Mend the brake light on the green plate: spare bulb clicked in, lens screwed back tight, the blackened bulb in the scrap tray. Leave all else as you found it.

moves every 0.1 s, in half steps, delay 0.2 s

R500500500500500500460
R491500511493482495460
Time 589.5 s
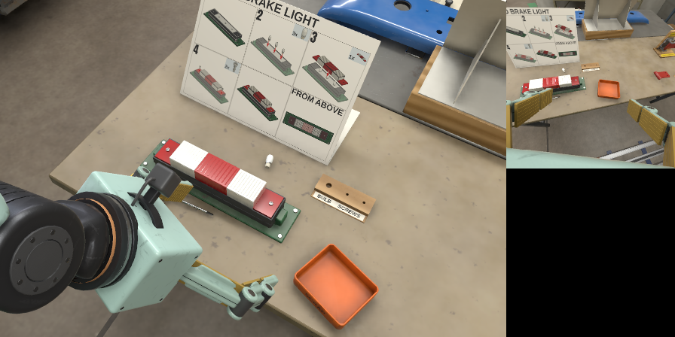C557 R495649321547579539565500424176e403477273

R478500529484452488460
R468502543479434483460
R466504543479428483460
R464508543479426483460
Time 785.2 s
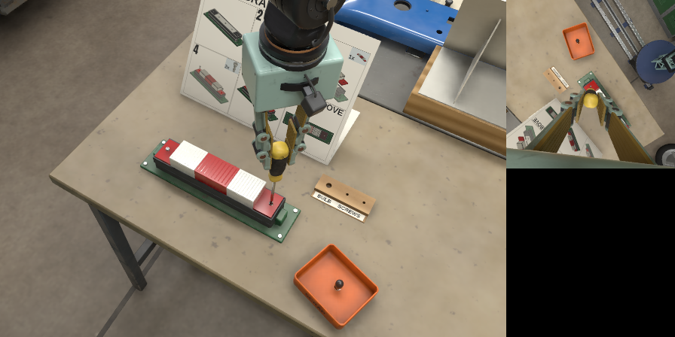C557 R517663367499600499402499482031e441504316

R502504500500586498500
R502504502500584500500
R500504500500584498500
R500504500502586498500
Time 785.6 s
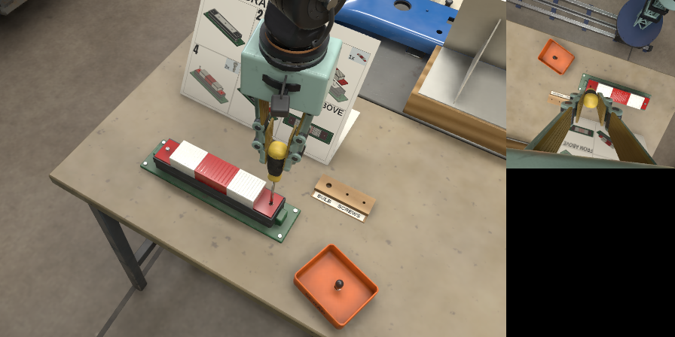C557 R516663367499600499410499543031e441504316

R502504500500586498500
R502504502500586500500
R502504500500586498500
R500504500502584498500
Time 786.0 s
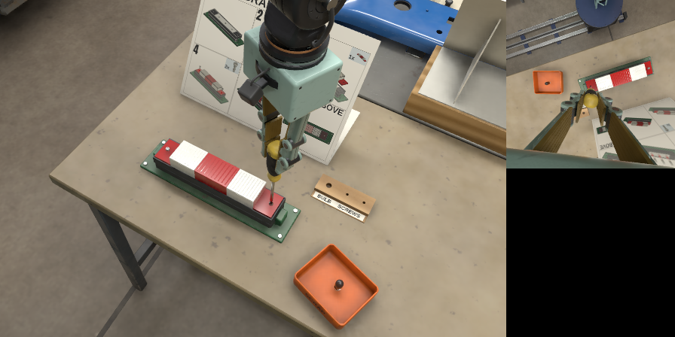C557 R516663367499600500451500587031e441504316

R502504500500584498500
R502504500500586498500
R502504500500586498500
R500504500500584498500
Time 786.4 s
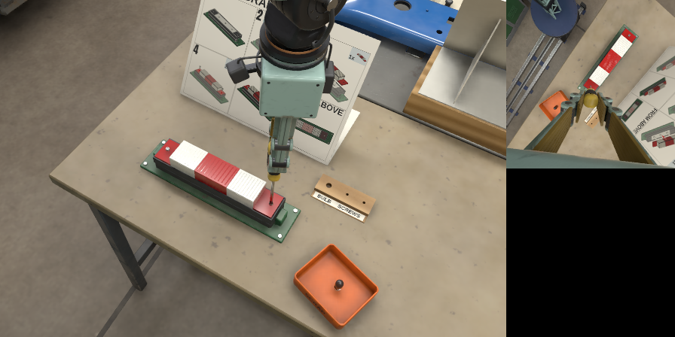C557 R517663367499600500511500599031e441504316

R502504500500584498500
R502504500500586498500
R500504498500586498500
R502504500500586498500
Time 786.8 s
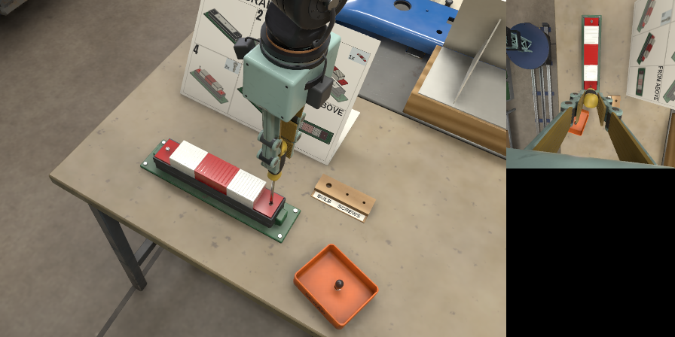C557 R517663367499600500567501574031e441504316

R502504500500584498500
R502504500500584498500
R500504500500586498500
R500504500500578498500
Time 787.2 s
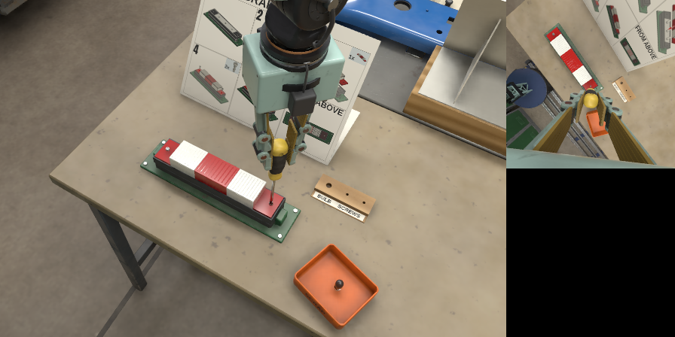C557 R517663367499600500598501521031e441504316

R500504500500546498500
R502504500500516498500
R502504500500504500500
hold
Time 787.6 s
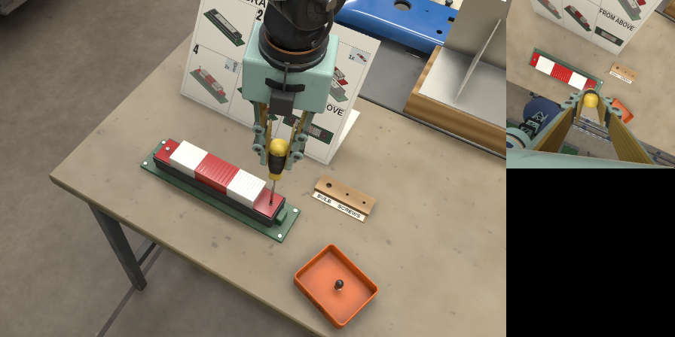C557 R516663367500600500597500477031e441504316

hold
R500496500
R500488500500494498500
R500488500500466498500
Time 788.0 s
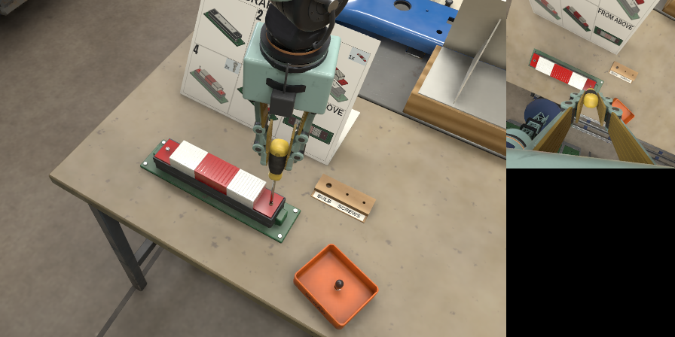C557 R517663367499600500597501477031e441504316

R500494500500434498500
R500500502500420500500
R500500500500418502500
R500500500500418502500
